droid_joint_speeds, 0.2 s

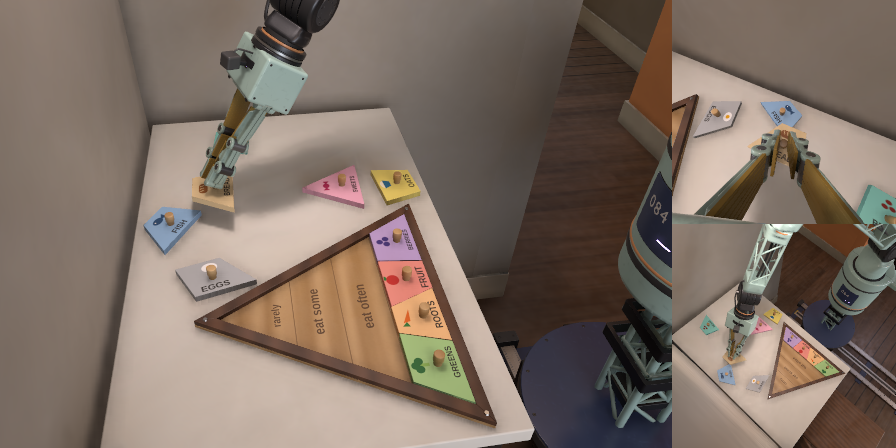R joints 21 50 110 -70 -21 35, 882 -211 91, 52 16 -84, 30 -95 1, 14. Torso joints 153. Camera 787 665 698, -11 -75 -65, -99 14 0

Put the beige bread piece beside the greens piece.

[-0.20, -0.13, 0.44, 0.99, -0.06, -0.86, 1.00, 0.000]
